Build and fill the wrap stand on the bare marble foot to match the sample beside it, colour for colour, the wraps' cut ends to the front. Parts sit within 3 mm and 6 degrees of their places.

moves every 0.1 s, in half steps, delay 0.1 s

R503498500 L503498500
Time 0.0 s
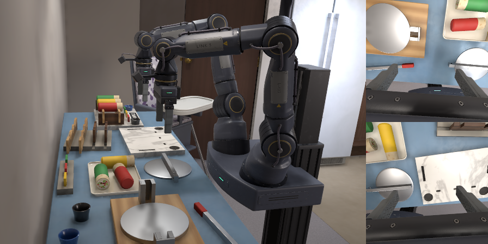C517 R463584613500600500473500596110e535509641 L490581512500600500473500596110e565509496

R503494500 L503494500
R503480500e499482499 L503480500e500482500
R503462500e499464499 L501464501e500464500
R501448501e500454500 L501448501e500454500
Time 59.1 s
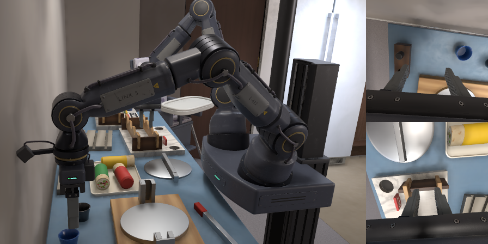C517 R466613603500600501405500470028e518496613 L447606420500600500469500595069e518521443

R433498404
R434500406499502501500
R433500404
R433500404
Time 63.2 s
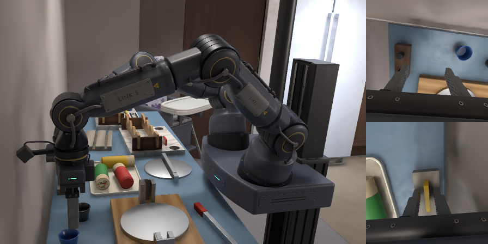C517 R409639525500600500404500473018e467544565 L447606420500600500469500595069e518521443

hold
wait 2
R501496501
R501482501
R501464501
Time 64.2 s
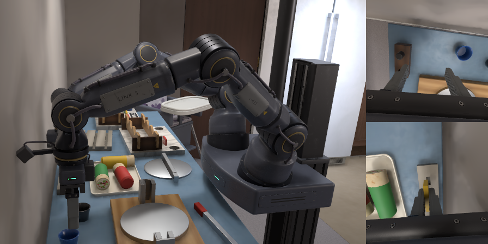C517 R410624527499600500404499473007e469536567 L447606420500600500469500595069e518521443

R542424573
R547440585
R553458594499498499500
R556470599
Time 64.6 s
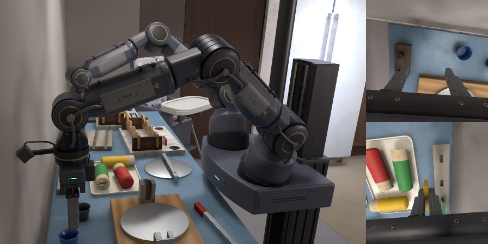C517 R419610542499600500404499473007e477520580 L447606420500600500469500595069e518521443

R557482601
R557490601
R559494605
R557498601501498499500
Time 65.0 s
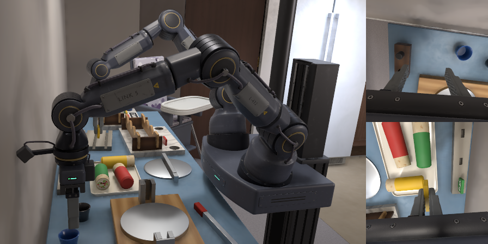C517 R430606563500600499404499472007e489508595 L447606420500600500469500595069e518521443

R558498603
R559500602
R560498603
R560498603
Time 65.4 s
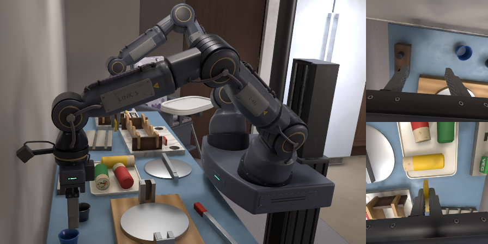C517 R442606584500600500404500471007e500502606 L447606420500600500469500595069e518521443

R558498603
R557498601500498500500
R559500602
R559500602
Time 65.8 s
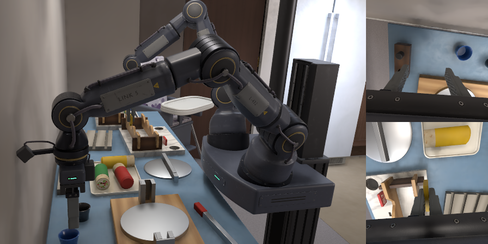C517 R454606605500600499405500470007e513498613 L447606420500600500469500595069e518521443

R558500603
R559500602
R559506599
R557510598500498500500
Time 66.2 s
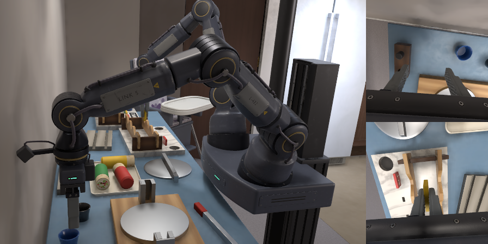C517 R466607626500600499405500470007e522495616 L447606420500600500469500595069e518521443

R554518598
R556530596
R548552584
R540570569503498500500
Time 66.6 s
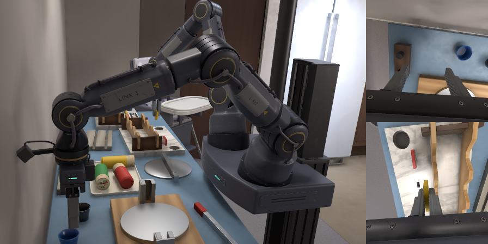C517 R477612645500600499405500470007e525496618 L447606420500600500469500595069e518521443

R523580537
R509578514
R503560500
R501536499
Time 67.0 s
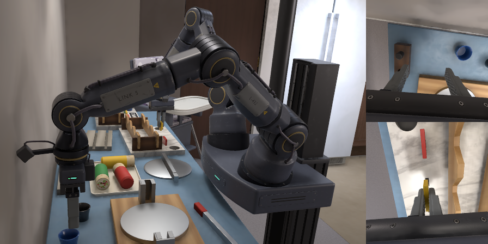C517 R481628652500600500405500469007e517503626 L447606420500600500469500595069e518521443

R501514499
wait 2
R503498500
hold
R501504499
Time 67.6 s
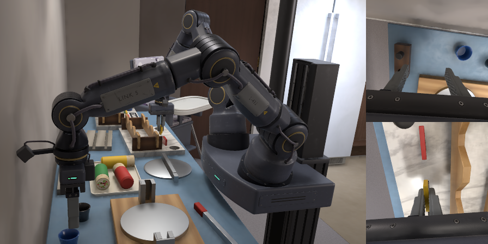C517 R481631652500600500405500469007e514506628 L447606420500600500469500595069e518521443

R501508499501500501500
R501510499
R501508499
R500508500
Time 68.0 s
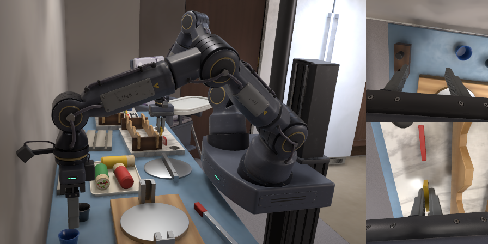C517 R481633652500600501405500469007e513506629 L447606420500600500469500595069e518521443

R501508501
R503510500
R503510500
R503508500
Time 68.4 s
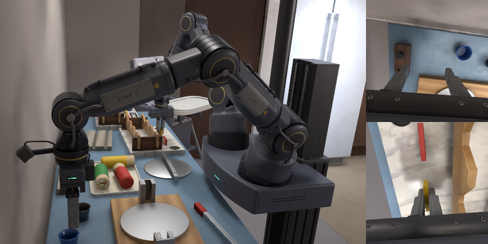C517 R481635652500600501405500469007e512508630 L447606420500600500469500595069e518521443

R503508500
R501508499
R501510499
R501510501
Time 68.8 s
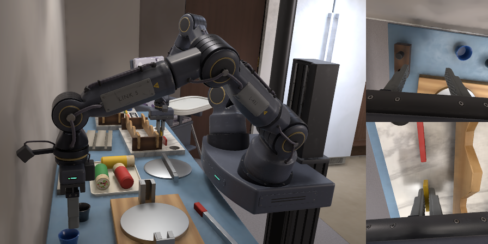C517 R481637652500600501405500469007e511509631 L447606420500600500469500595069e518521443

R503508500
R503504500
hold
hold
R503498500
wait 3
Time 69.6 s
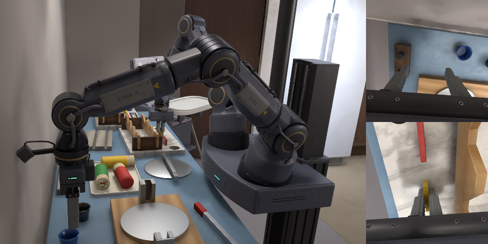C517 R481639652500600501405500469007e510510631 L447606420500600500469500595069e518521443

R501498499500500500517
hold
hold
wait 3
R501494501
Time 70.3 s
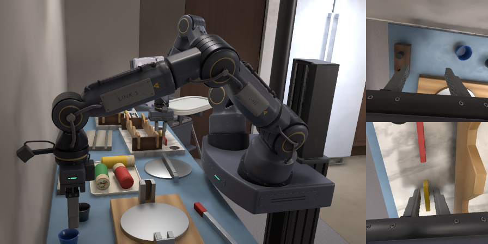C517 R481639652500600501405500469024e510510631 L447606420500600500469500595069e518521443

R503480500
R501456499
R501426499
R495408493
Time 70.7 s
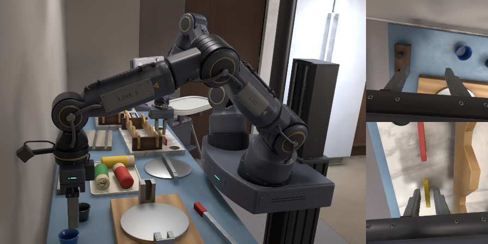C517 R481635652500600501405500469024e513508630 L447606420500600500469500595069e518521443

R483410477
R462428455500502500504
R442454436
R428472421
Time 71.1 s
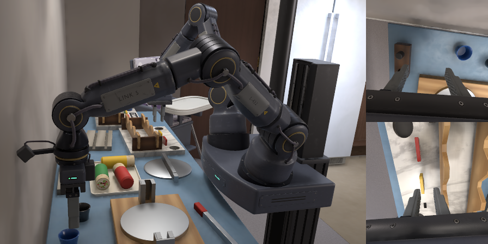C517 R477617648499600501405500469024e521499621 L447606420500600500469500595069e518521443

R421482412
R422488410
R424494415
R424496415500502500500
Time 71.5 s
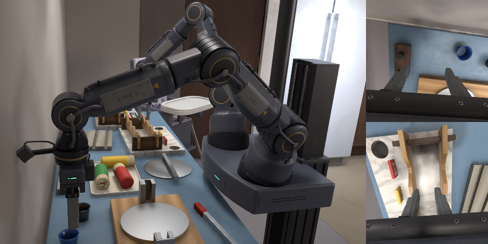C517 R461613631500600501405500470028e515499618 L447606420500600500469500595069e518521443

R422498413
R421498412499502501500
R422498413
R422498413
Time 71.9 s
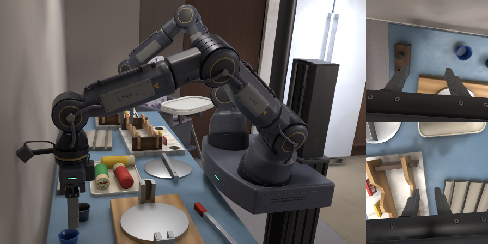C517 R444613613500600501404500471028e504503614 L447606420500600500469500595069e518521443

R422500410
R421500412
R424500415500502500500
R421504412
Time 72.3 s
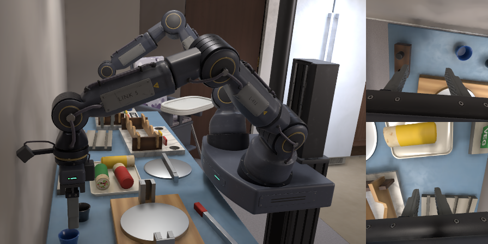C517 R428613595500600501404500471028e491509607 L447606420500600500469500595069e518521443

R424510415499502501500
R424518415
R425528416
R434540427
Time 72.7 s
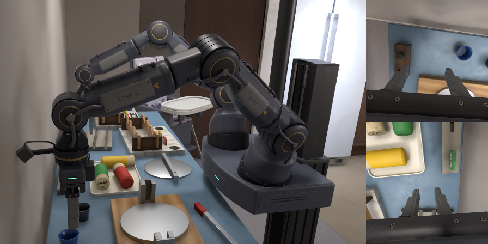C517 R411615577500600500404500472028e478520596 L447606420500600500469500595069e518521443

R449552443
R467554462499502501500
R485546481
R494528495
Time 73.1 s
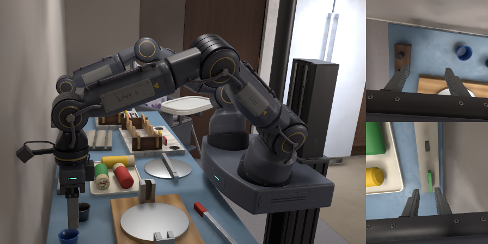C517 R399625564500600500404500473028e468535586 L447606420500600500469500595069e518521443

hold
R501502501
hold
hold
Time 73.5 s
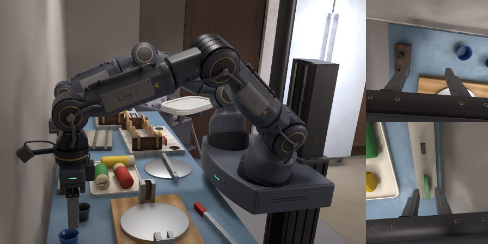C517 R398629564500600500404500473028e467538585 L447606420500600500469500595069e518521443

R501510501
R501522501
R501536501
R501540501
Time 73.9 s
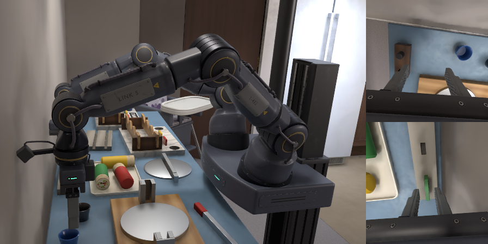C517 R398631563500600500404500473028e467539585 L447606420500600500469500595069e518521443

R503536500
R503526500
R503510500
hold
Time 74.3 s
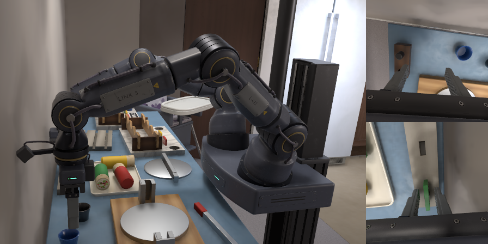C517 R398639563500600500404500473028e465543584 L447606420500600500469500595069e518521443

hold
R501498501500500500472
hold
hold
hold
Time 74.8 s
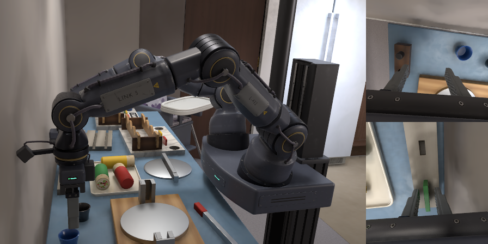C517 R398639564500600500404500473028e465544584 L447606420500600500469500595069e518521443

hold
hold
R503496500
R503482500
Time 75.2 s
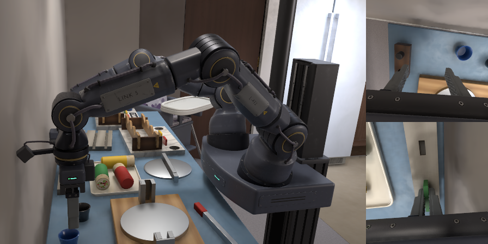C517 R398639564500600500404500473007e465544584 L447606420500600500469500595069e518521443

R504464501
R507434507
R511410515
R523398531
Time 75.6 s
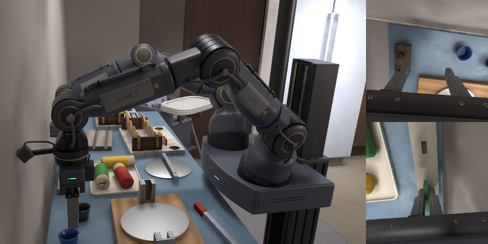C517 R399630564499600500404499473007e467539585 L447606420500600500469500595069e518521443

R536404549
R549420568
R556438581501498499500
R562456589
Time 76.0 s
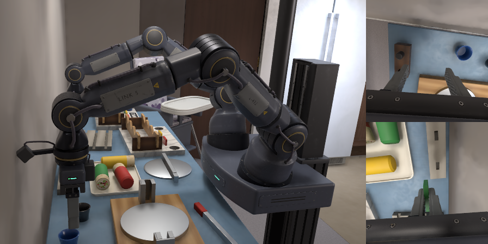C517 R407612575499600500404499473007e475524593 L447606420500600500469500595069e518521443

R564470590
R564482593
R567490596
R567496596499498499500
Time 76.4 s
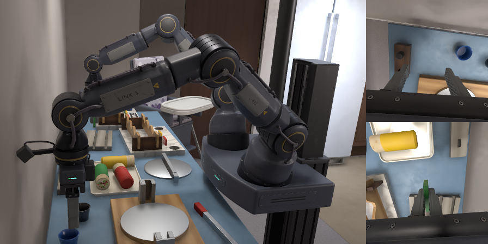C517 R419606594500600500404500472007e487512604 L447606420500600500469500595069e518521443

R569498597
R569498597
R567498593
R568498594
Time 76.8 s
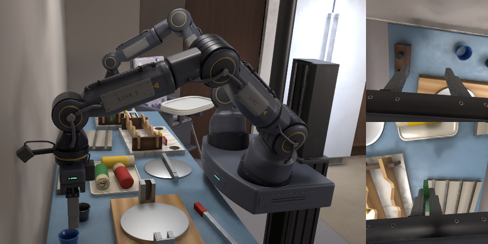C517 R433606614500600499404500471007e499506613 L447606420500600500469500595069e518521443

R568498594500498500500
R567498596
R567500596
R567500593
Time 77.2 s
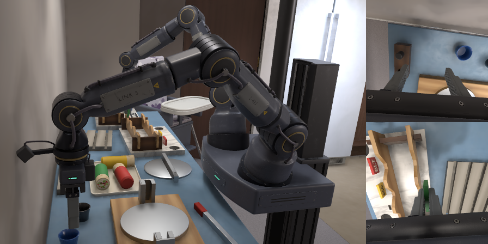C517 R447606634500600499404499471007e509503619 L447606420500600500469500595069e518521443

R567502593503498500500
R567506596
R567510593
R565518592
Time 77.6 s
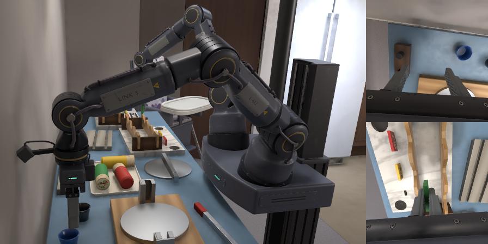C517 R461607653500600500405500470007e516501623 L447606420500600500469500595069e518521443

R564528590500500500500
R555552577
R542570557500498500500
R523580531
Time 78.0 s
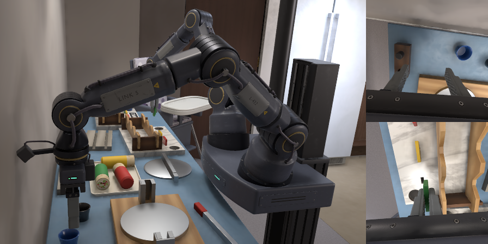C517 R473616670500600500405500470007e517505629 L447606420500600500469500595069e518521443

R509576511
R501558499
R503536497
hold
